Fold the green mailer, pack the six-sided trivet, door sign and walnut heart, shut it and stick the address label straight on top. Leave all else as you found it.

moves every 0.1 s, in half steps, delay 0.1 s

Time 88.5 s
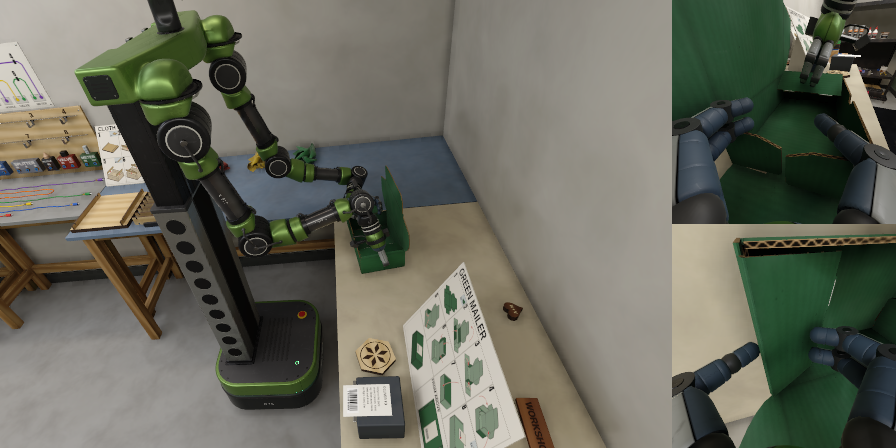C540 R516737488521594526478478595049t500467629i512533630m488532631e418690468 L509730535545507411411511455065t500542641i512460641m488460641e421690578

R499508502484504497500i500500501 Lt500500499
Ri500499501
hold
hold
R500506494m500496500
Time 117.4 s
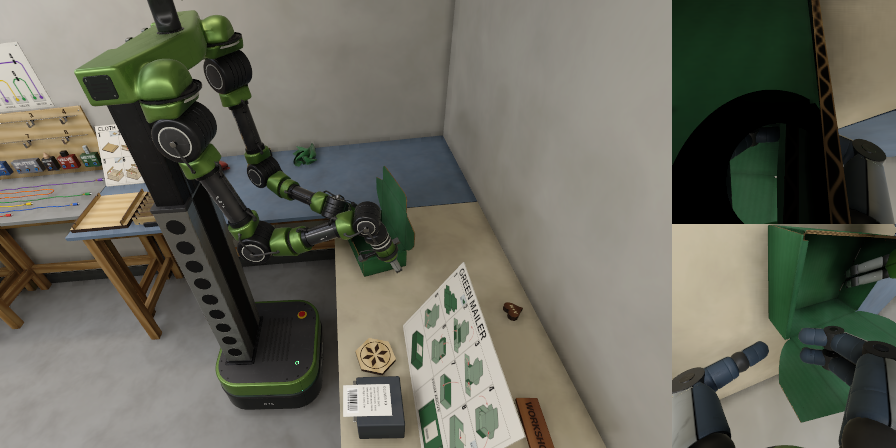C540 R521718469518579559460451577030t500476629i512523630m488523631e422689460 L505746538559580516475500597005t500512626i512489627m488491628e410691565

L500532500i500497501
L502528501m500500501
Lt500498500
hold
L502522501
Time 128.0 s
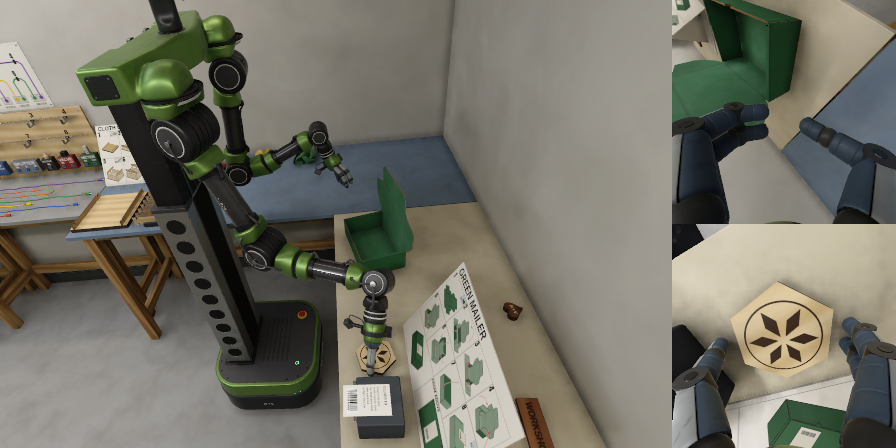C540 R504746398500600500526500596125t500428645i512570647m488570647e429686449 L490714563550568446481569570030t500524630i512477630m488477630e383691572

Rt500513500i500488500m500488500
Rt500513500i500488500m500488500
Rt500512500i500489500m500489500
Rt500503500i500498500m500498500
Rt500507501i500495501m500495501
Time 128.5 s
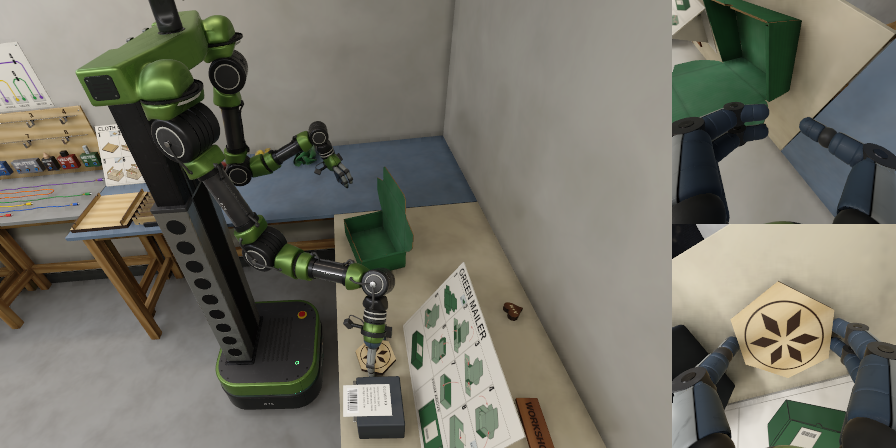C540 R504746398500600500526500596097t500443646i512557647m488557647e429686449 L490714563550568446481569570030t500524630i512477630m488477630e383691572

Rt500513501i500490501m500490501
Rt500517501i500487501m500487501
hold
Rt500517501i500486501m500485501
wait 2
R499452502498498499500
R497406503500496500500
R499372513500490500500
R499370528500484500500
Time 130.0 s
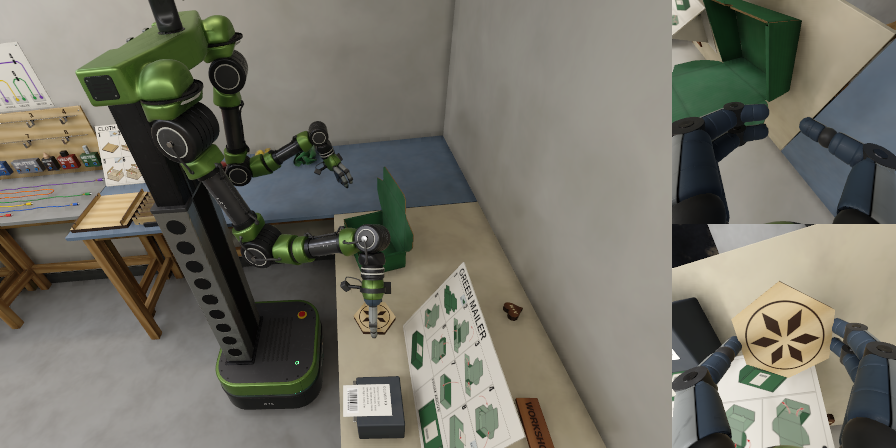C540 R505721415501600500508500600095t500445646i512557647m488557647e426688454 L490714563550568446481569570030t500524630i512477630m488477630e383691572

R509498641502470501500
R509498641502470501500
R509500641500470500500
R509498641501472498500
R508500643503472500500
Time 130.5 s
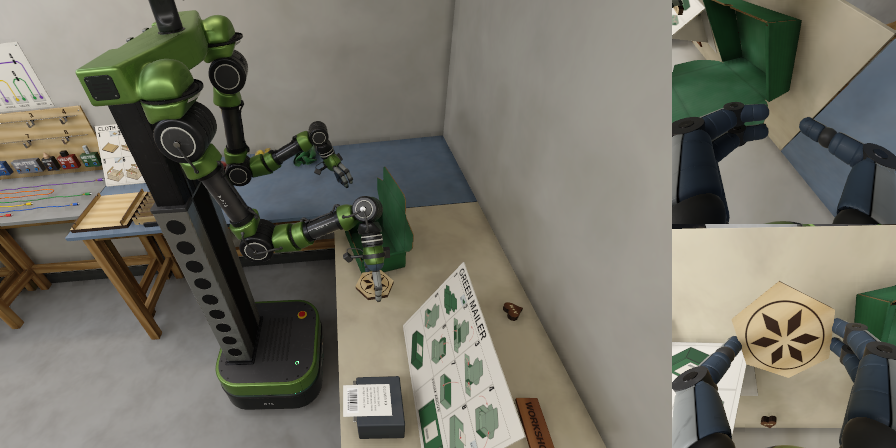C540 R507721444500600499487501599095t500445646i512557647m488557647e422689462 L490714563550568446481569570030t500524630i512477630m488477630e383691572

R508498643503472500500
R509498641503474500500
R509498641502476501500
R509500641502476501500
R511500642501478498500
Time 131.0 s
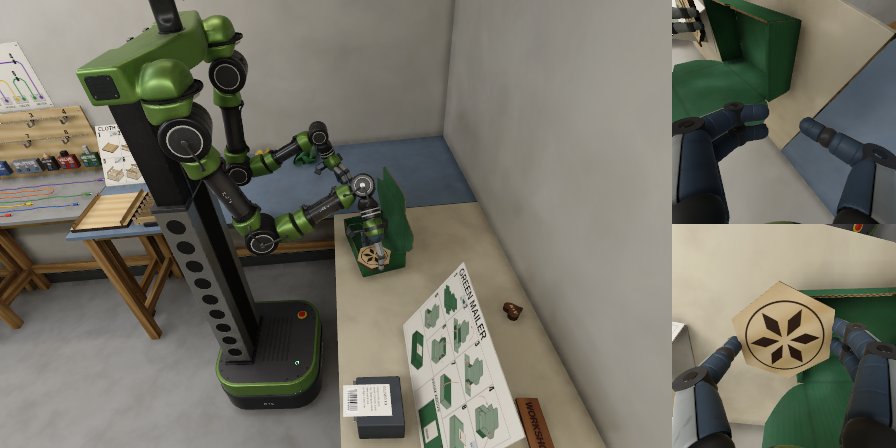C540 R509721474500600499468500595095t500445646i512557647m488557647e422689469 L490714563550568446481569570030t500524630i512477630m488477630e383691572

R510504640501478498500
R508524630501480498500
R507552613502480501500
R505588576502484501500
R501608541503490500500
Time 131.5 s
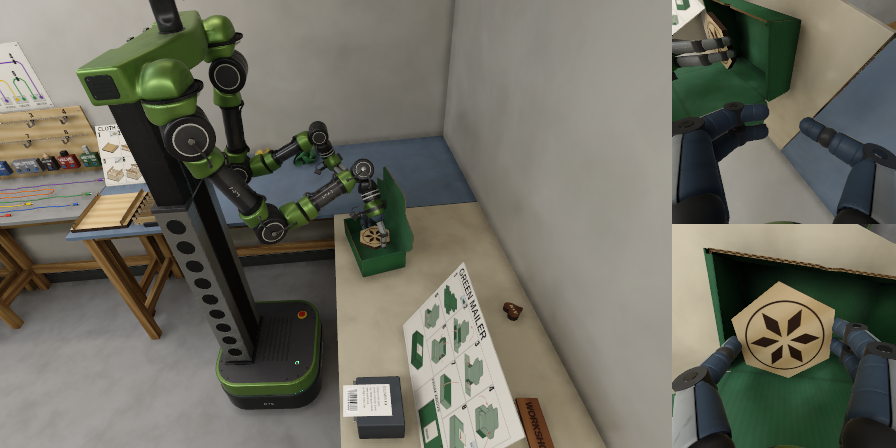C540 R511726501500600499454501589095t500445646i512557647m488557647e427686478 L490714563550568446481569569030t500524630i512477630m488477630e383691572

R498598514
R496572502
R497548497501498498500
R498536496
R497524497
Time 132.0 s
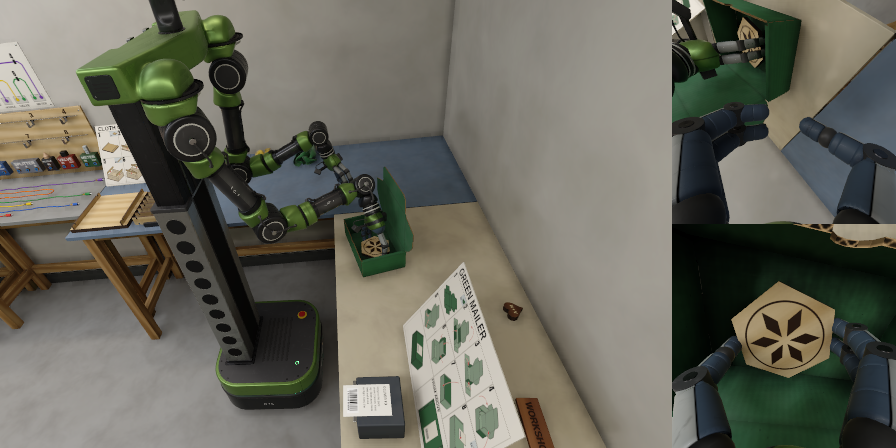C540 R511743505500600500451500587095t500445646i512557647m488557647e427686479 L490714563550568446481569569030t500524630i512477630m488477630e383691572

hold
R498502499
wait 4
R498498499
hold
hold
Rt500508501i500493501m500493501
Rt500501500i500500501m500500501
Rt500499500i500502500m500502500
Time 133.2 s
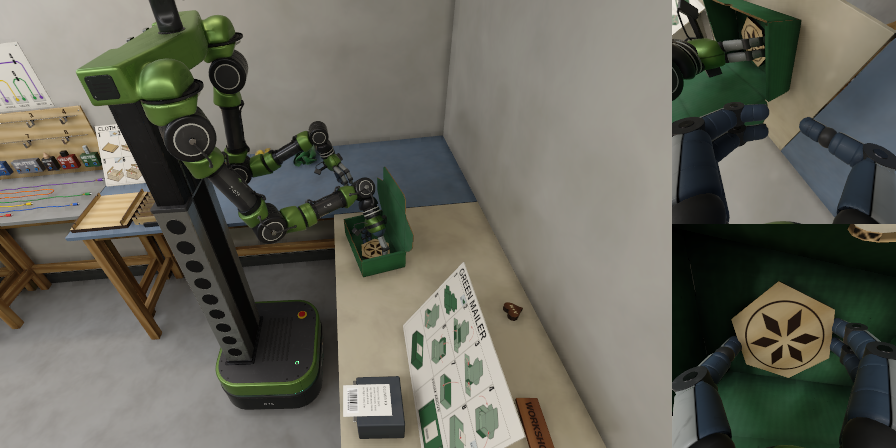C540 R511745504500600500451500587096t500444646i512557647m488557647e426687479 L490714563550568446481569569030t500524630i512477630m488477630e383691572

R498498499t500497500i500503500m500503500
Rt500496500i500503500m500503500
Rt500493500i500505500m500505500
Ri500503500m500503500
hold
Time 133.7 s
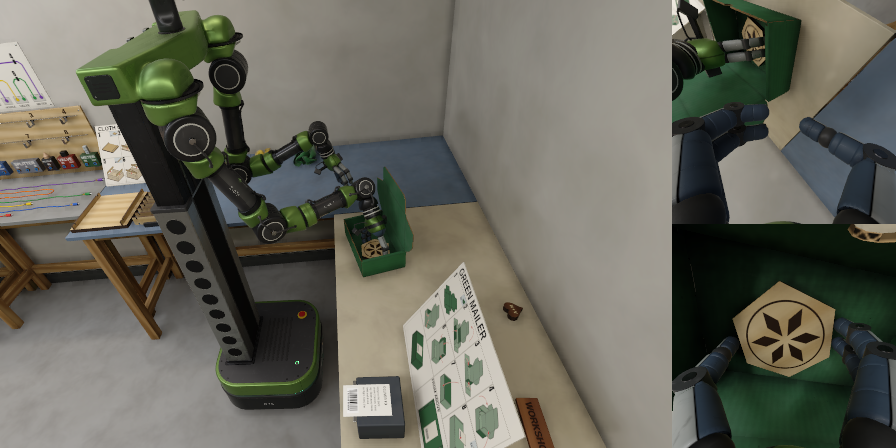C540 R511745504500600500451500587107t500438646i512563647m488563647e426687479 L490714563550568446481569569030t500524630i512477630m488477630e383691572

R498482499
R498452499
R498424499
R498408499
R497402497
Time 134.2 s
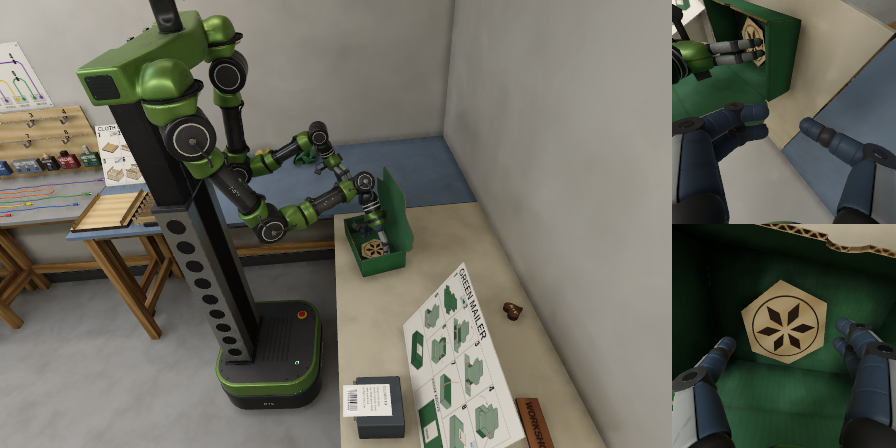C540 R511737504500600500451500587110t500436646i512563647m488563647e426687479 L490715563550568446481569569030t500524630i512477630m488477630e383691572

R497400497
R498418499
R497448500
hold
hold
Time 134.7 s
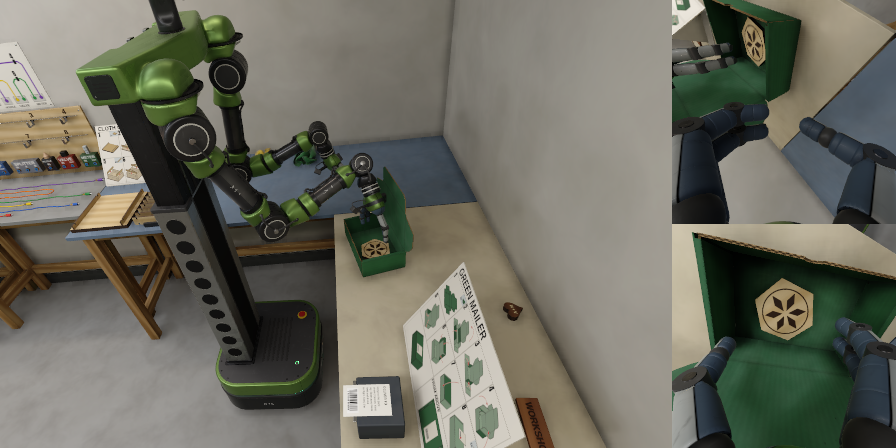C540 R511721504500600500451500587110t500436646i512563647m488563647e428686480 L490715563550568446481569569030t500524630i512477630m488477630e383691572

R498498499
hold
R498496496501502498500t500504500i500497500m500497500 L497498503
R494480479502512491500t500511500i500489500m500489500 L497498521
R490464460506522484500t500511500 L496498544
R486454443509532478500t500511500i500490500m500490500 L496498563
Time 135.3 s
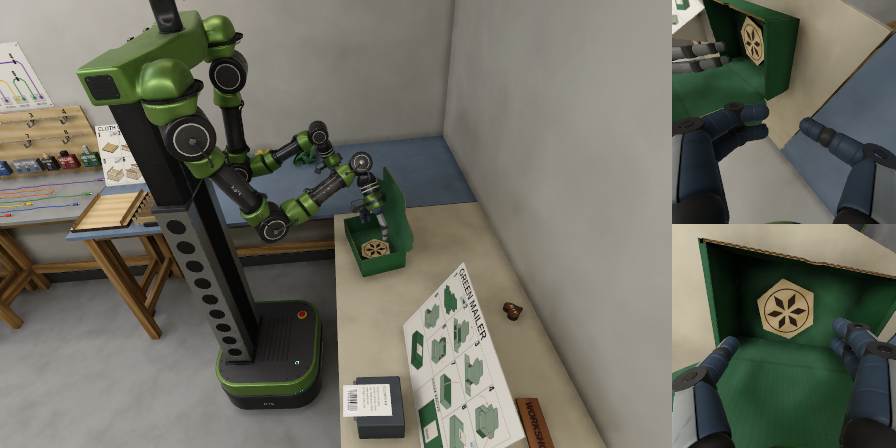C540 R511719503502600501454500589098t500442646i512557647m488557647e428686479 L490714565550568446481569569030t500524630i512477630m488477630e384691572

R486452434510534477500t500502500i500501500m500501500 L495498570
R486458431510536477500t500504500i500497500m500497500 L495500573
R487464430510536477500 L495500573
R490470427510536474500t500504499 L495500573
R489474424510536474500t500503500i500496500m500496500 L496498571
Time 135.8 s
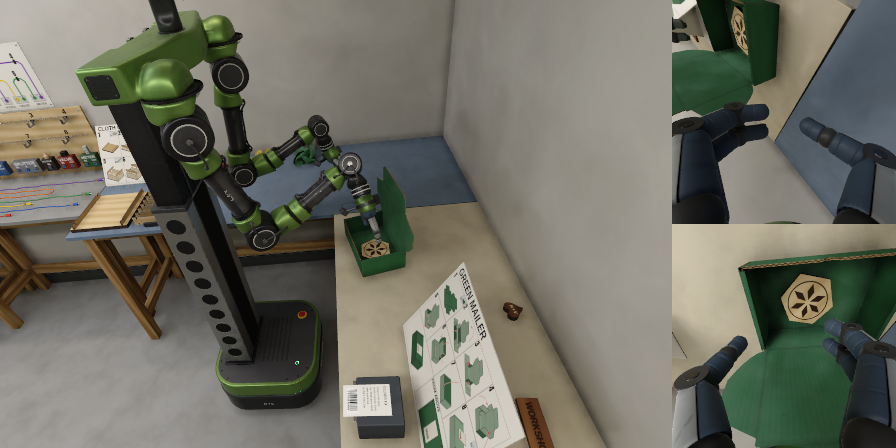C540 R509710489520598506477499597084t500450646i512551647m488551647e421689473 L489714580550567446481570569030t500524630i512477630m488477630e387692569

R489474424508536475500i500496500m500496500 L496498571
R488474423510536477500 L494498567
R486474422510536477500t500507500i500497500m500497500 L496498550
R486476422508536475500t500501500
R485476420507536477500t500505500i500497500m500497500
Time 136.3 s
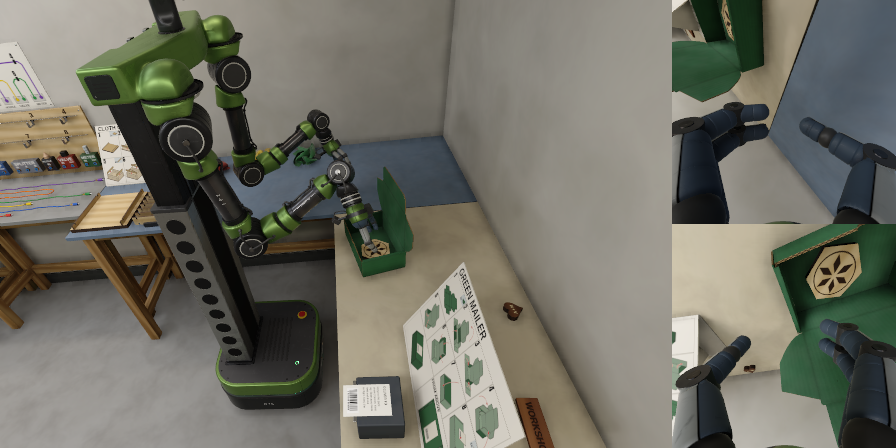C540 R508705473538592505502493600074t500455646i512547647m488547647e413691468 L488714593550567446481570569030t500524630i512477630m488477630e393692570

R483478419507538477500t500497500i500500499m500500499
R483478416507538477500
R482480415506538476500i500501500m500501500
R482482415504538477500
R479484415504538477500
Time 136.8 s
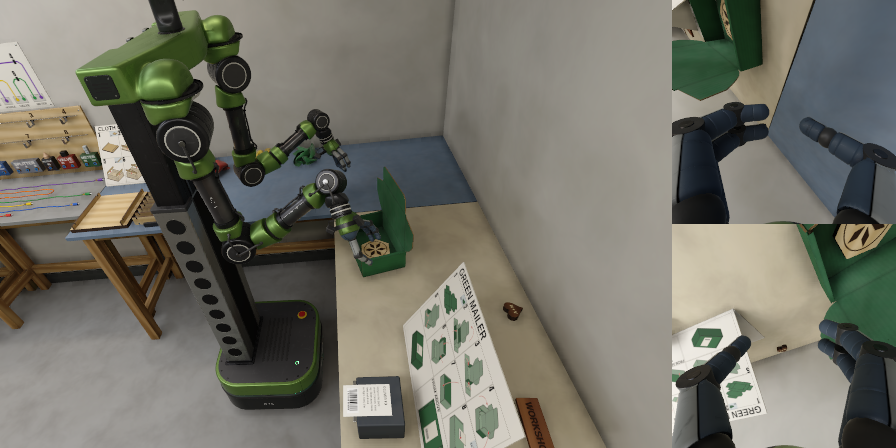C540 R506701456554584497527486595076t500453646i512546646m488546646e406692464 L488714594550568446481569569030t500524630i512477630m488477630e393692570

R477488414503538479500
R476490412503538479500
R474494408503540479500
R473498412502538480500
R480500437500528484500
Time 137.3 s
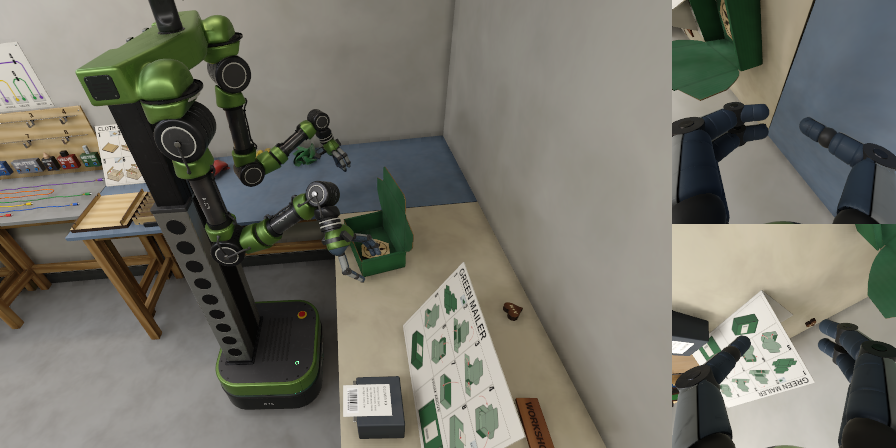C540 R502698437564575483549477584076t500453646i512546647m488546647e399692463 L488714594550568446481569570030t500524630i512477630m488477630e393692570

hold
hold
R497498497
hold
hold
hold
